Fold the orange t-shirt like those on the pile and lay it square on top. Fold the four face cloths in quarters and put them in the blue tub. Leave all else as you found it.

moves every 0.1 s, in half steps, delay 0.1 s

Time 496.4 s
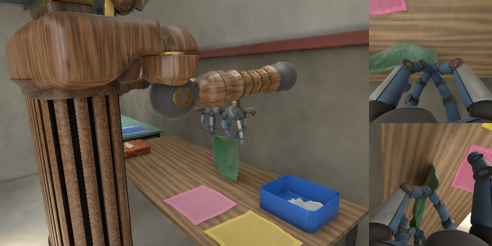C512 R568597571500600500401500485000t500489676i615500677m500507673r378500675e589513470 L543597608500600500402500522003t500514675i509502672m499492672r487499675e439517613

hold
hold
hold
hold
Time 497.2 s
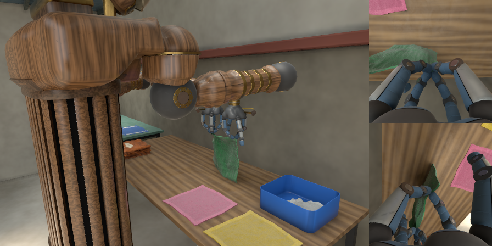C512 R568597571500600500401500485000t500489676i615500677m500507673r378500675e589513470 L543597608500600500402500522003t500514675i509502672m499492672r487499675e439517613

hold
hold
hold
R507502504 L505500503
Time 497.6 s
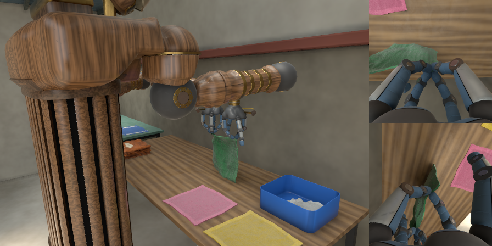C512 R568597571500600500401500485000t500489676i615500677m500507673r378500675e589513470 L543597608500600500402500522003t500514675i509502672m499492672r487499675e439517613

R514502507 L514502507
R521504512 L522504513e525502494
R526504515 L528504516e530500497
R529504518 L530504517e533502492
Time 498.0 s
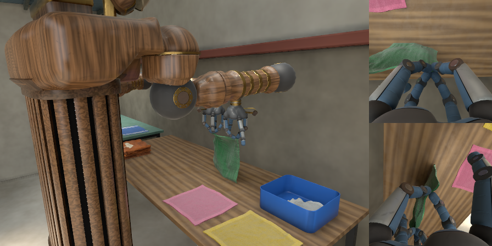C512 R571598573500600500401500485000t500489676i615500677m500507673r378500675e589514471 L545598610500600500402500522003t500514675i509502672m499492672r487499675e442517612

R531504519 L529504518
R529506518 L529504518
R525504517e489504513 L527504518
R522504513e489500513 L522504513
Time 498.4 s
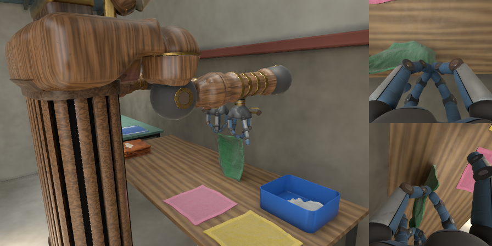C512 R577599578500600499401500485000t500489676i615500677m500507673r378500675e586516475 L552599615500600499402500522003t500514675i509502672m499492672r487499675e449518611

R515502510 L515502510
R501504498 L501502498
R487504489 L487504489
R477510482 L477508482
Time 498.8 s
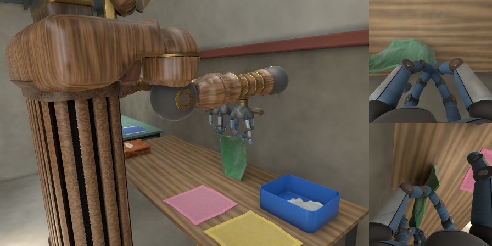C512 R581599580500600500401500485000t500489676i615500677m500507673r378500675e585516477 L555599617500600500402500522003t500514675i509502672m499492672r487499675e452519610

R474512481 L474510481e477498506
R470514479 L470514479
R469516476 L468516478
R468520475 L466520474
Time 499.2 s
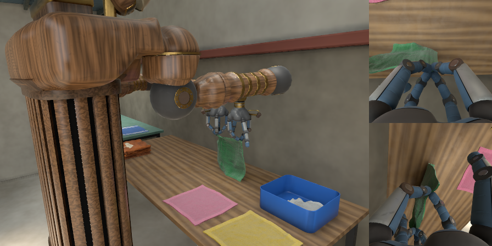C512 R575602576500600500401500485000t500489676i615500677m500507673r378500675e587516474 L550601613500600500402500522003t500514675i509502672m499492672r487499675e446519611

R466518474 L465520476
R464522474e508506488 L464522474e474508507
R464526474e507506490 L462526473e472508507
R464528474e506510492 L464528474e471512506
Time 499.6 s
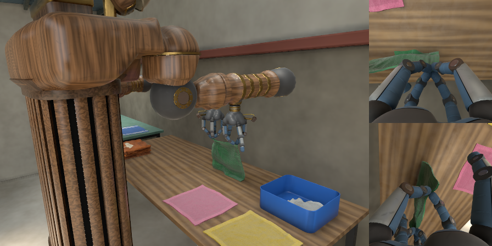C512 R568606571500600500401500485000t500489676i615500677m500507673r378500675e589518471 L543606608500600500402500522003t500514675i509502672m499492672r487499675e439521613

R464532474e506514492 L464532474e473514505
R463536475e504516495 L464536474
R463538475 L465536476
R466538474 L466536474
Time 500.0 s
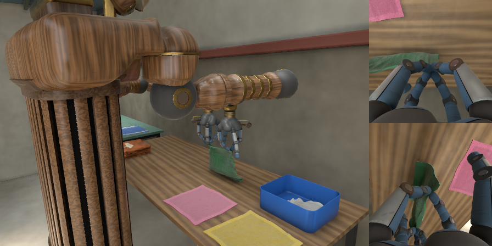C512 R560613566500600500401500485000t500489676i615500677m500507673r378500675e590520469 L535613603500600500402500522003t500514675i509502672m499492672r487499675e433524614

R468536475 L466538474
R467536477 L468538475
R468536478 L468536478
R471536477e500512500 L469534481
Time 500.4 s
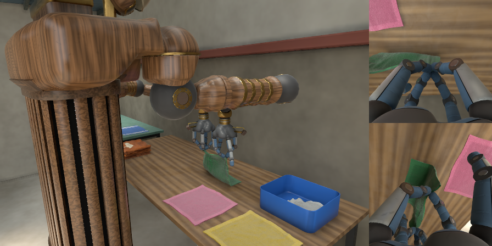C512 R553621561500600500401500485000t500489676i615500677m500507673r378500675e591524468 L528621598500600500402500522003t500514675i509502672m499492672r487499675e427529614

R473534478 L472534480e482514500
R474532481 L474532481e485512499
R477530482 L476530481e485512499
R477530484 L479528483e489514499
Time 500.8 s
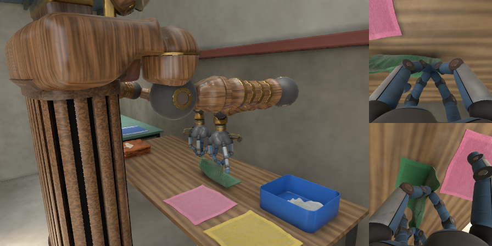C512 R547628557500600500401500485000t500489676i615500677m500507673r378500675e591527468 L522628594500600500402500522003t500514675i509502672m499492672r487499675e423532614

R480524486 L481524484
R484520488 L484520488
R487516489 L487518489
R493510492 L492510494
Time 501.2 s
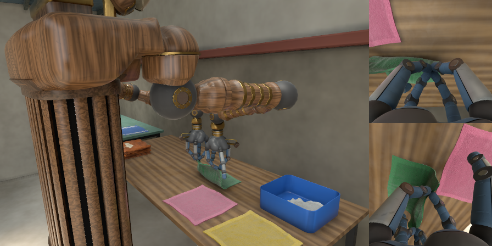C512 R543634554500600500401500485000t500489676i615500677m500507673r378500675e590530468 L518634591500600500402500522003t500514675i509502672m499492672r487499675e420535614

R497504496
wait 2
R499500497
L499500497
R503502499501500503500 L503502499
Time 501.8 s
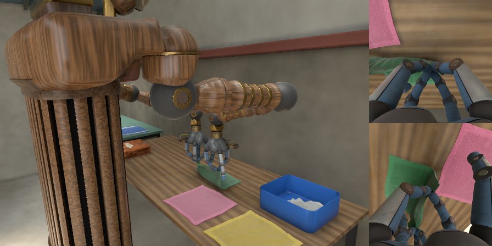C512 R542635554500600500401500485000t500489676i615500677m500507673r378500675e590531468 L517635591500600500402500522003t500514675i509502672m499492672r487499675e420536614

R511502505500500504500 L505502503498500504500
R517504511499500506500 L511504505495500506500
R522506513499500506500 L516506508495500506500
R526508515500500509500 L519508511496500509500
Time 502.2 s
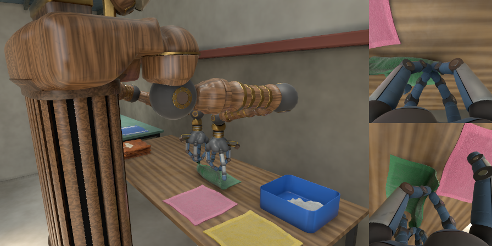C512 R544636555497600499401497485000t500489676i615500677m500507673r378500675e590532468 L518636591497600498402498522003t500514675i509502672m499492672r487499675e422536614

R527510518499500511500 L521510512495500511500
R529512518499500511500 L522512513493500510500
R531516519500500509500 L524514514493500510500
R531520519500500509500 L527518518492500512500e556508490
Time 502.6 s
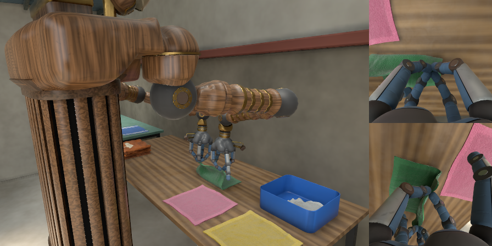C512 R550638559490599498402489485000t500489676i615500677m500507673r378500675e590537467 L522638594490599493403492522003t500514675i509502672m499492672r487499675e430538613

R529524518499500511500 L529522518492500512500
R531526519500500509500 L529524518494500513500
R528528516500502509500 L529526518494500513500
R524526514501500507500m500483488e487520518 L526528515493500510500
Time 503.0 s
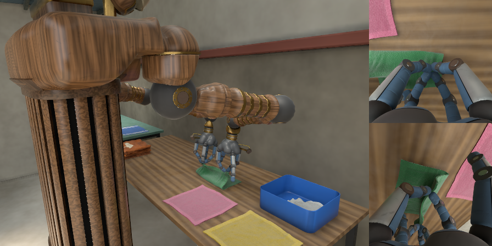C512 R556643564482598497403482485000t500489676i615500677m500507673r378500675e588543468 L528642599481597487404485523003t500514675i509502672m499492672r487499675e442541610

R521528512499500506500 L521528512496500507500
R518526513500500504500 L515528510497500505500
R515526510501500503500 L514528509497500505500
R513524506501500503500 L513526506498500504500
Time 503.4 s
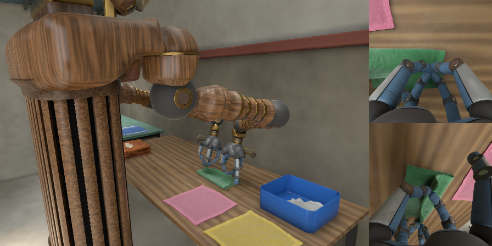C512 R561649567476597496404476485000t500489676i615500677m500507673r378500675e585548471 L533648602475595482405479524003t500514675i509502672m499492672r487499675e453546606

R509522504 L510522503498500504500
R505514503 L505514503
R501506498500500500500
hold
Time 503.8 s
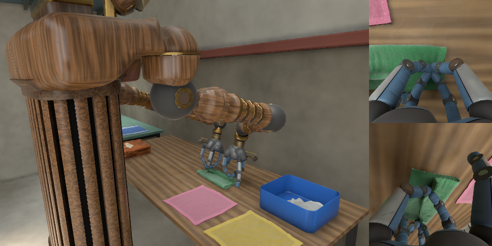C512 R563653569475597496404475485000t500489676i615500677m500507673r378500675e583551473 L535653603472594480406477524003t500514675i509502672m499492672r487499675e458550603

hold
hold
hold
R500502500
R505502503 L501502498
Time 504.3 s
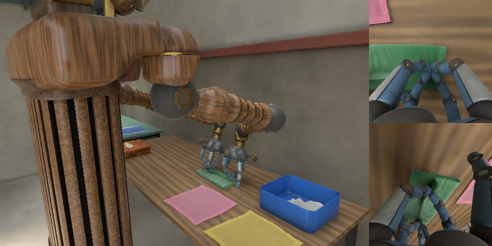C512 R563653569475597496404475485000t500489676i615500677m500507673r378500675e583551473 L535653603472594480406477524003t500514675i509502672m499492672r487499675e458550603

R510504507 L502504501
R513506511 L504506502e516498494
R514508511 L504508502
R517506511 L504506500
